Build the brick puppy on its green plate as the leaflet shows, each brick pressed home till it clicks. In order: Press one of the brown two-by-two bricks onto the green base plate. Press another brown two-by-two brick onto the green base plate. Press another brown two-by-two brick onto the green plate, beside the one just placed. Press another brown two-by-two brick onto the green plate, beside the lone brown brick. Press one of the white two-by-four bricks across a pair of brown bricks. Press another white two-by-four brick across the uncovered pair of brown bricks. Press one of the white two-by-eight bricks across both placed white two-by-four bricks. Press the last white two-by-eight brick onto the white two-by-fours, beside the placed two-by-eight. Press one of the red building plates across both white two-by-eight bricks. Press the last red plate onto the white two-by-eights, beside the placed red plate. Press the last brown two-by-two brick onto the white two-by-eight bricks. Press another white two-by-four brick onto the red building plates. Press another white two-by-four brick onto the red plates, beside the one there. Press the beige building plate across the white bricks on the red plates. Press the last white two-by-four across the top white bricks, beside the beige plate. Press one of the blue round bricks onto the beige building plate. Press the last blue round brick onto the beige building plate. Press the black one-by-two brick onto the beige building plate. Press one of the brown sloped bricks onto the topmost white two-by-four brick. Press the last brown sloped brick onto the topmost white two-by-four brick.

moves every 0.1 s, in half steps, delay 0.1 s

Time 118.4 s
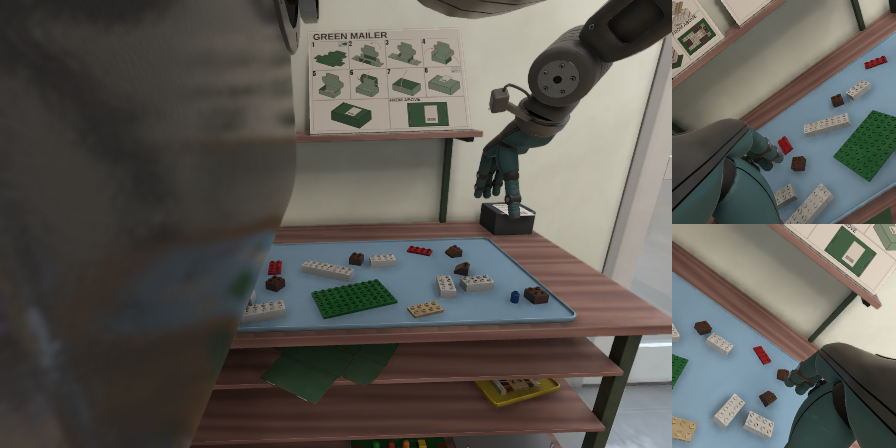C520 R566542387500600499499501600096t515488623i521606624m504606625r487607622e589445289 L469544371500600500501500400096t515512623i521394624m504394625r487393622e409555312

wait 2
R500502500e504500503 L500502500e496494495
Re506500504 Le491488491
Re511500504 Le488482488
Re513500505 Le486478485
Re514500506 Le484474481
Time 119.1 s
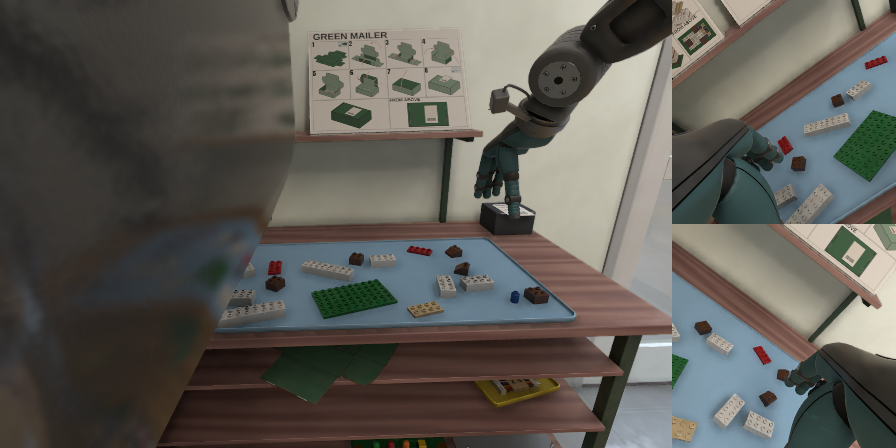C520 R566542387500600499499501600096t515488623i521606624m504606625r487607622e590445290 L469544371500600500501500400096t515512623i521394624m504394625r487393622e407553311

Re514500506 Le481468480
Re514500506 Le480466481
Re513500505 Le480464481
Re512502506 Le482466482
Re511502504 Le483466484
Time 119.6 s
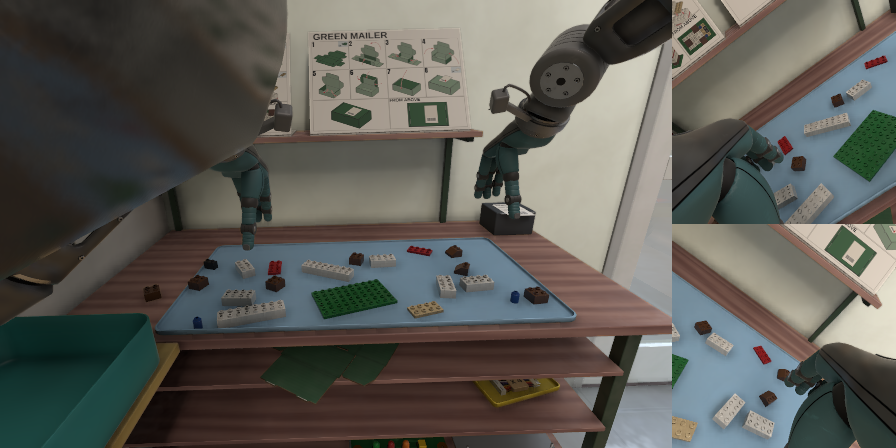C520 R566542387500600499499501600096t515488623i521606624m504606625r487607622e594444291 L469544371500600500501500400096t515512623i521394624m504394625r487393622e402543306

Re508500503 L500500500e487470486
Re505500502 L500498500e488472488
Re505500502 Le491480491
R500498500
Re500498500 Le496494497
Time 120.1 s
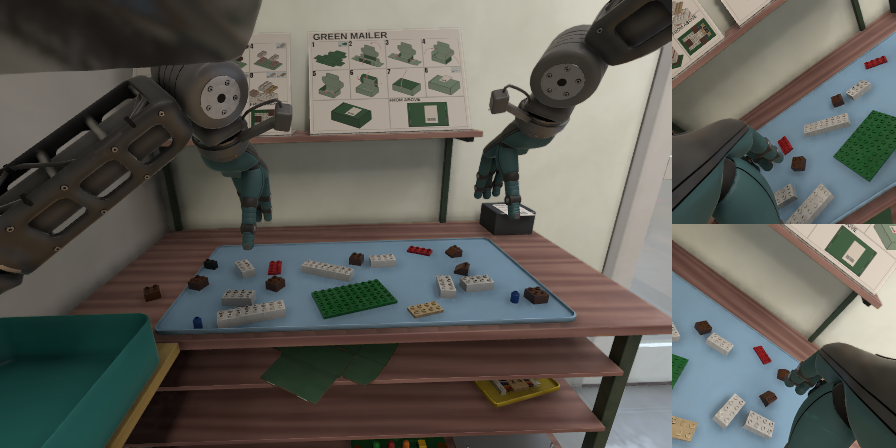C520 R566542387500600499499501600096t515488623i521606624m504606625r487607622e595445292 L469544371500600500501500400096t515512623i521394624m504394625r487393622e399537303

hold
hold
hold
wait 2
B505500501
B518500503
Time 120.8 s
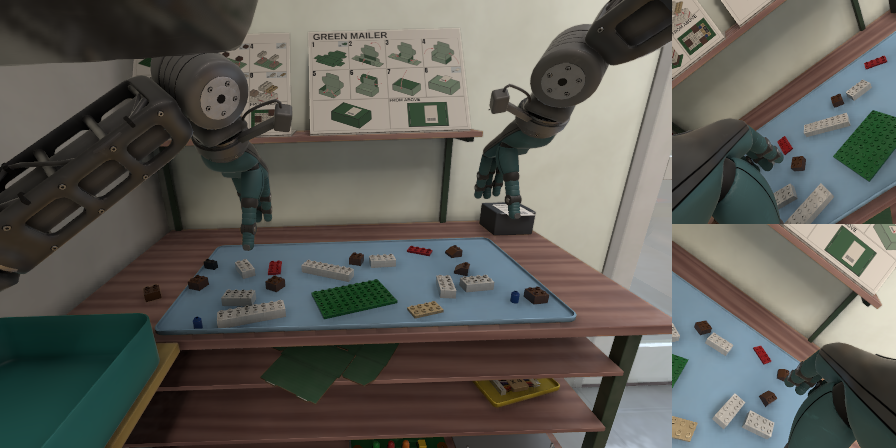C520 R566542387500600499499501600096t515488623i521606624m504606625r487607622e595444292 L469544371500600500501500400096t515512623i521394624m504394625r487393622e399537304

B534500506
B549500509
B558499511
B561499511
B557499510
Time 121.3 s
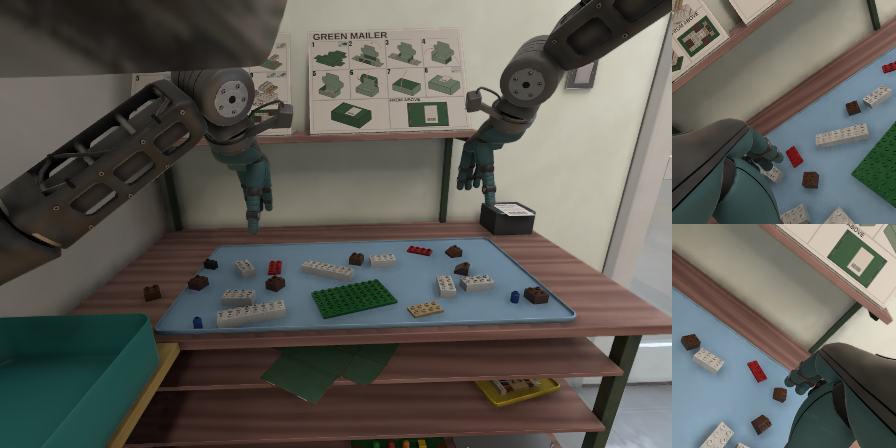C520 R563542410500600500496500600096t515488623i521606624m504606625r487607622e595444320 L466544392500600500504500400096t515512623i521394624m504394625r487393622e398537325

B547499508
B533498506
B516499503
hold
hold
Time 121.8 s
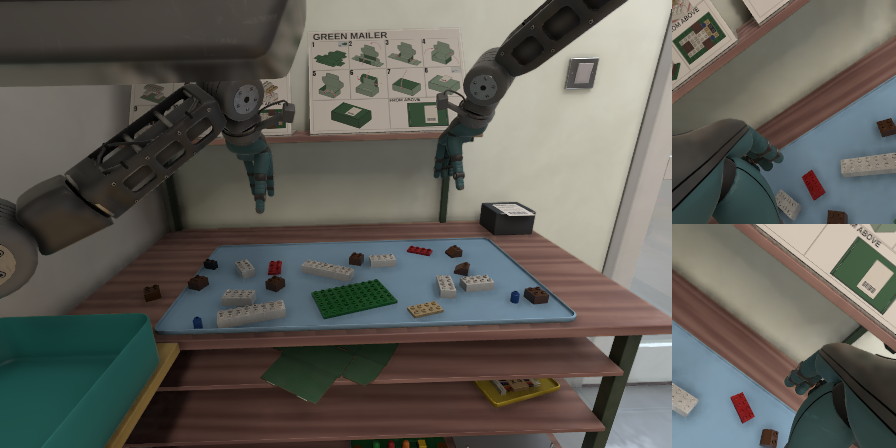C520 R560542431500600500494500600096t515488623i521606624m504606625r487607622e594444337 L464543411500600500506500400096t515512623i521394624m504394625r487393622e398537339

hold
hold
hold
hold
hold
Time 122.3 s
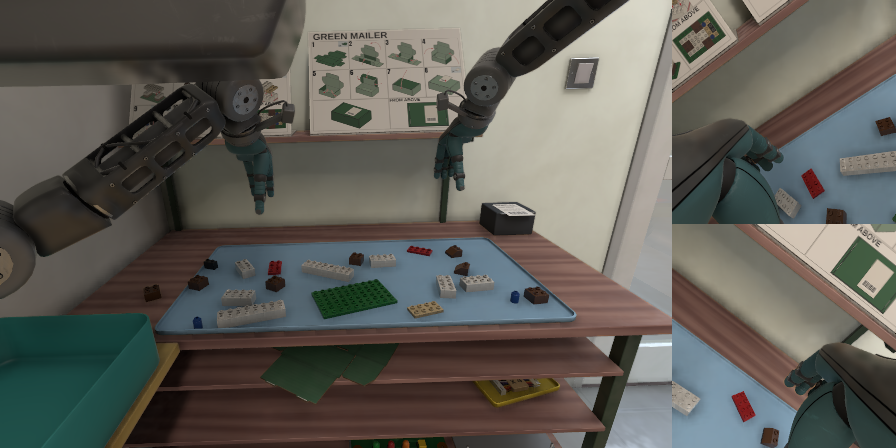C520 R560542430500600499494501600096t515488623i521606624m504606625r487607622e594444336 L464544410500600500506500400096t515512623i521394624m504394625r487393622e398537339

hold
hold
L493508503498504501500
L481520511494510501500e490504489
L462534523489518501500e485506478
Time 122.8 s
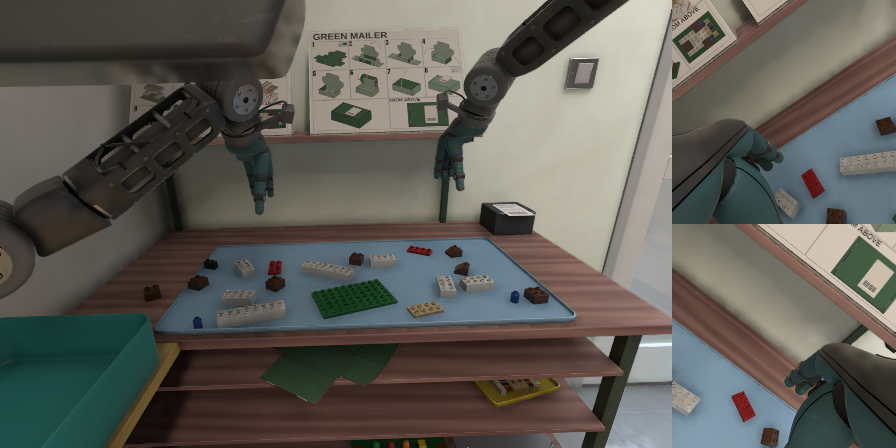C520 R560542430500600499494501600096t515488623i521606624m504606625r487607622e594444337 L464544410500600500505500400096t515512623i521394624m504394625r487393622e397537339

L446548531488524499500e478508468
L426558536490530498500e468508462
L409564537494532496500e463508456
L395564535498530496500e459506453
L387558533503528496500e461504452
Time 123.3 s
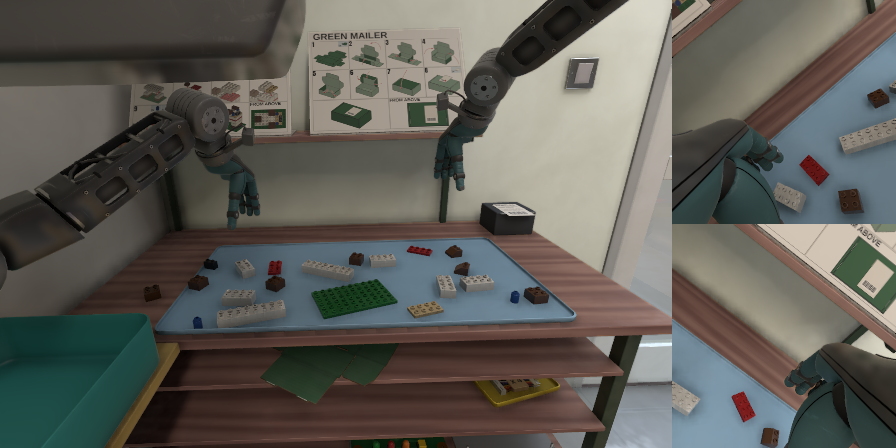C520 R560542430500600500494500600096t515488623i521606624m504606625r487607622e594444337 L446558418500600491481491402096t515512623i521394624m504394625r487393622e389539329

L385550529507524497500e463502456
L391540524511518499500e467500460
L409530518512512501500e473500467
L435518512510508502500e482500476
L465508506e491500486
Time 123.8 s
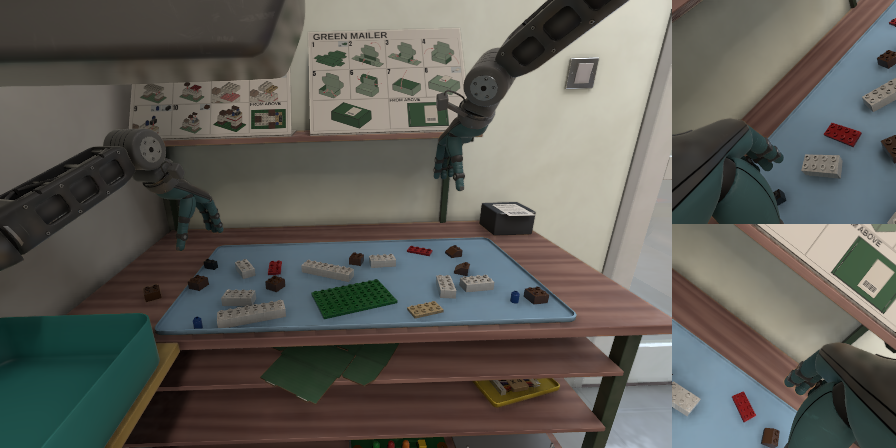C520 R560542430500600499494501600096t515488623i521606624m504606625r487607622e594444337 L420568425500600498464498407096t515512623i521394624m504394625r487393622e381539320

L487502502503502501500
hold
hold
hold
hold
Ri501500500r500495501
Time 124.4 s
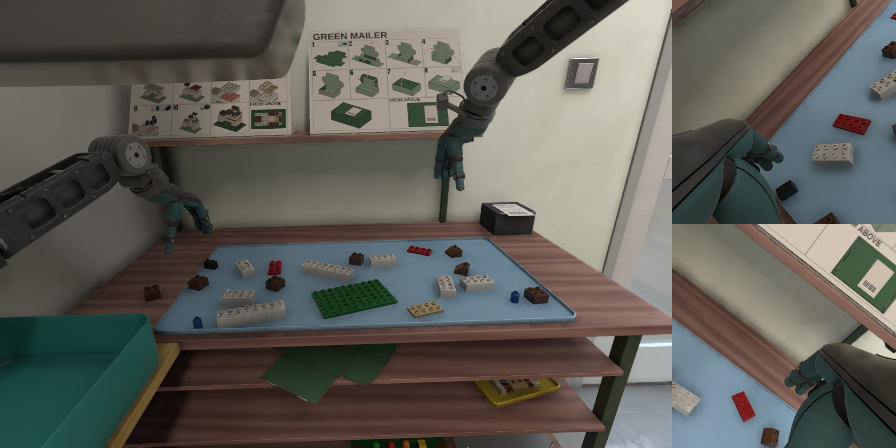C520 R560542430500600499494501600096t515488623i521606624m504606625r487607622e594444337 L417569426500600500463500407096t515512623i521394624m504394625r487393622e381539320

Rm501500500r500472499
Ri502500500m502500500r501440477
Rr502443452
Rr506470453
Rr502494470
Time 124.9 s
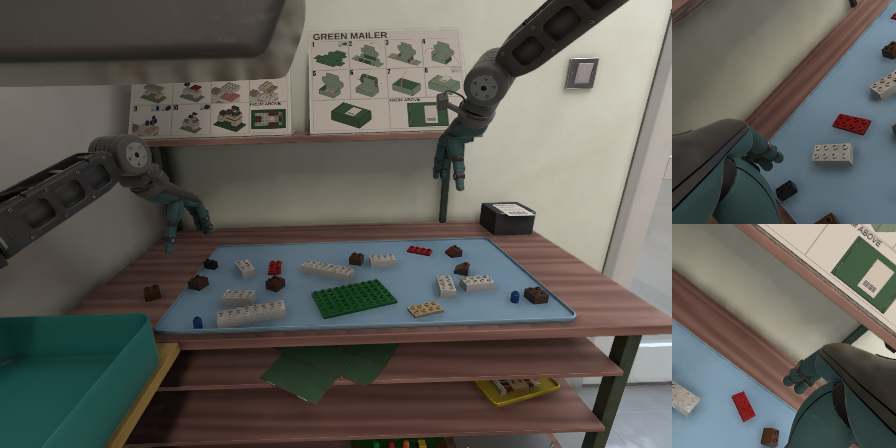C520 R560542430500600499494501600096t515488623i523605624m506606625r490540578e594444337 L417569426500600500463500407096t515512623i521394624m504394625r487393622e381539320

Rr500500490
Rr500500495
R496504502t500509501i500488501m500491500
R487512504500504500500t500512501i500485501m500488500
R471526509500508500500t500514501i501487500m500488500
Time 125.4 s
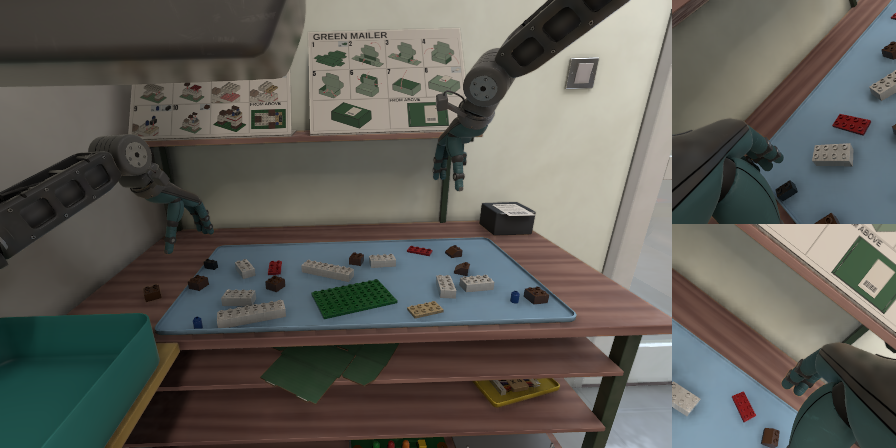C520 R559543430500600499495501600086t515496624i523594626m506598625r490540566e595447337 L417569426500600500463500407096t515512623i521394624m504394625r487393622e381539320

R456538515500512500500t500512500i501489500m500488500
R443550519500514500500t500512500i500488500m500488500
R432562524500516500500t500511500i500495500m501488500
R424568526500518500500t500504500i500496500m501495500
R420572528500520500500t500503500i500498500m500496500
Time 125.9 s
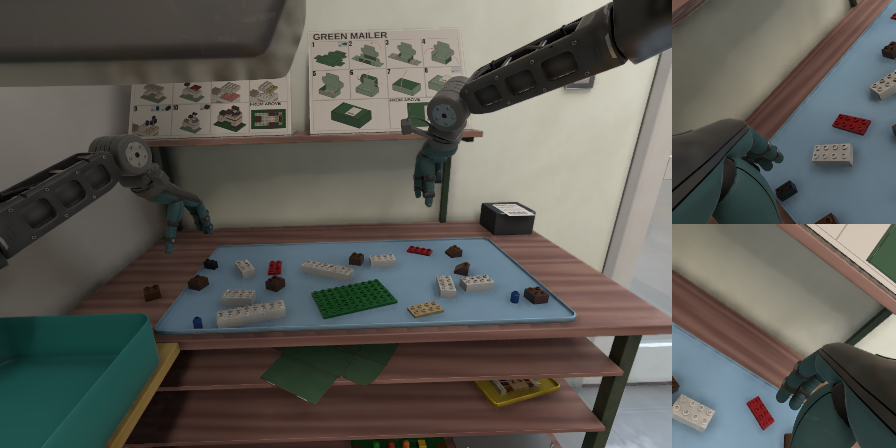C520 R545556436500600499508501600054t515513624i524581625m507581625r490540566e592480339 L417569425500600500463500407096t515512623i521394624m504394625r487393622e381539320

R420570528502520499500
R420570528502518499500t501511499i499494500m500494499r500500498
R419570526502518499500t500502500i500498500m500498500r500500499
R420570528500520500500t500499500i500501500m500501500r500500501
R424566526500518500500r500500501e419574535
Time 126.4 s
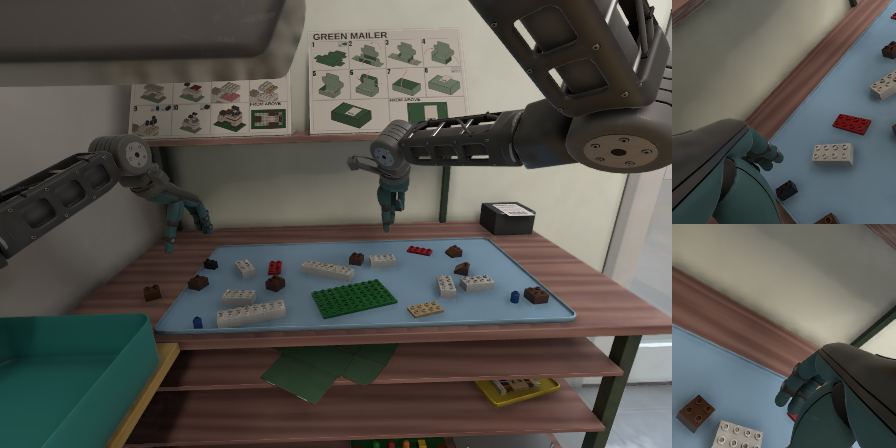C520 R525573443500600500525500597046t515517624i524577625m506578625r490540566e573511346 L417569425500600500463500407096t515512623i521394624m504394625r487393622e381539320

R434558523500516500500e428556530
R447548519502514499500e441542524
R460540513502510499500
R473530509500506500500
R487520504500504500500
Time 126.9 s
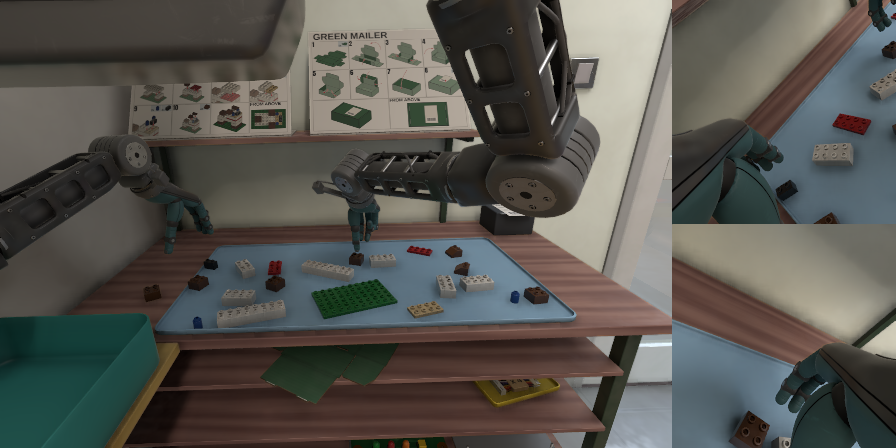C520 R513584447500600500534500594049t515515624i524579625m506579625r490540566e561520352 L417569425500600500463500407096t515512623i521394624m504394625r487393622e381539320

R497510504
R500506500
hold
R500500500
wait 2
R497506504
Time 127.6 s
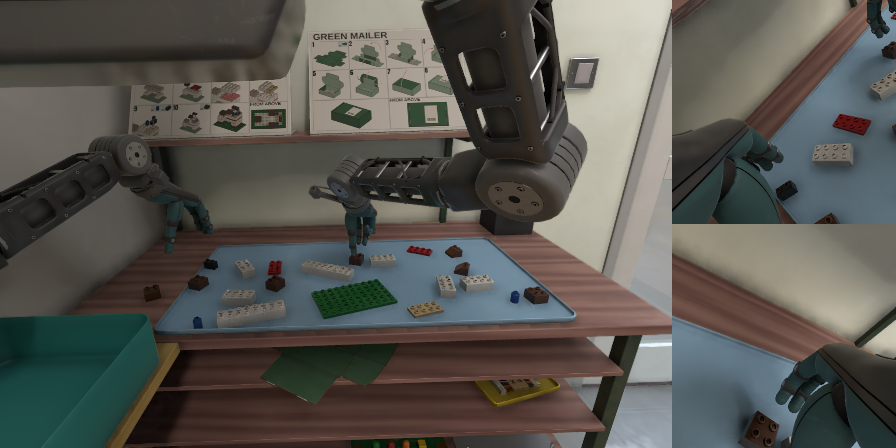C520 R512586448500600500535500594049t515515624i524579625m506579625r490540566e558522352 L417569426500600500463500407096t515512623i521394624m504394625r487393622e381539320

R495516509
R495528509
R496534506
R499530503
R501520502
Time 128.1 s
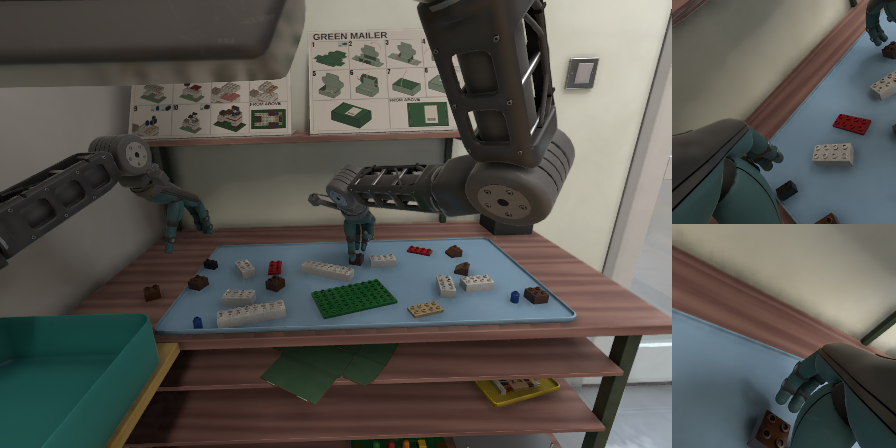C520 R511593449500600500535500594049t515515624i524579625m506579625r490540566e554523354 L417569425500600500463500407096t515512623i521394624m504394625r487393622e381539320

R500508500
hold
hold
hold
R501504502500502500500t500504500i500496500m500497500
R501506502t500506500i500495500m500495500
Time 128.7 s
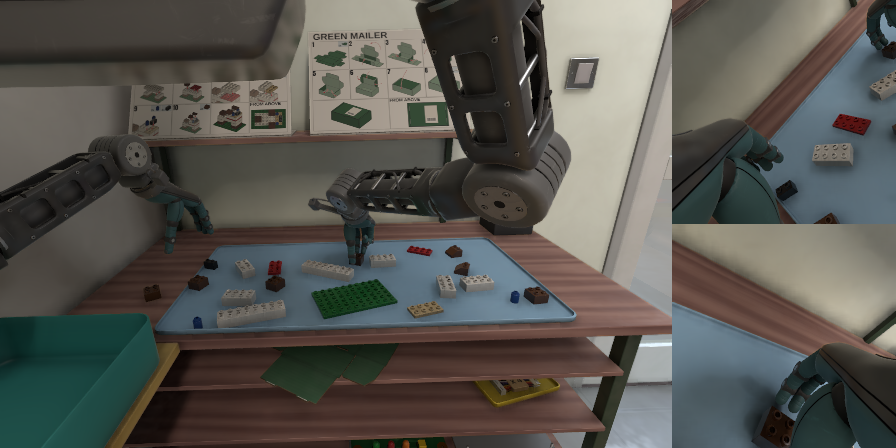C520 R511594449500600500535500594049t515515624i524579625m506579625r490540566e554524353 L417569426500600500463500407096t515512623i521394624m504394625r487393622e381539320

R500506500500502500500i500495500m500495500
Rt500504500i500495500m500495500
Rt500504500i500495500m500495500
Rt500504500i500495500m500495500
Rt500504500i500495500m500495500
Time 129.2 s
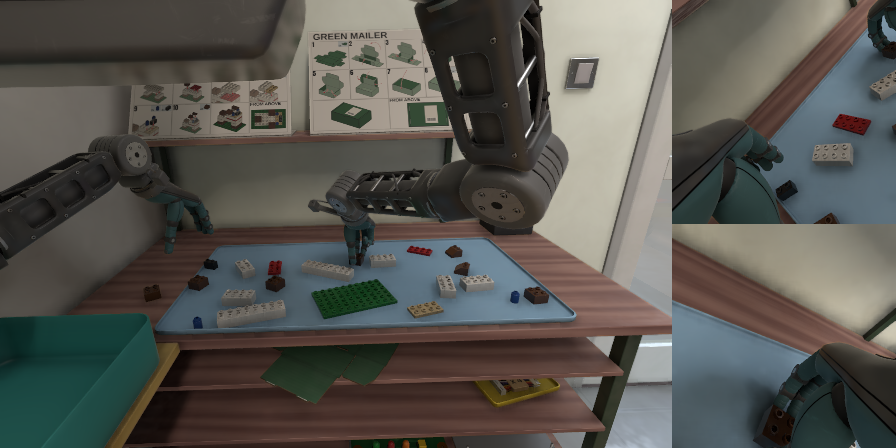C520 R511595449500600500537500593033t515523624i524570626m506571625r490540566e553524353 L417569426500600500463500407096t515512623i521394624m504394625r487393622e381539320

Rt500504500i500495500m500495500
Rt500501500i500499500m500499500
Rt500506499i500497499m500498499r500500499
R500500500t501512497i499495498m500496498r500500497
Rt501515496i499493498m500494498
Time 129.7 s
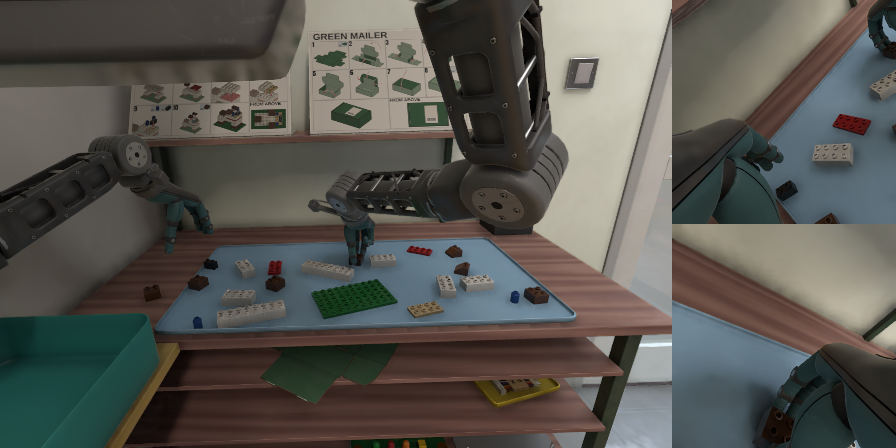C520 R511595449500600500537500593028t515524624i524567625m506568625r490540565e553524353 L417569425500600500463500407096t515512623i521394624m504394625r487393622e381539320

Rr500500497
R500490500t501514496i499492498m500493497r500500497
R500476500r500500497
R503460492500506500500t501514497m499493498r500500497
R505448478500516500500
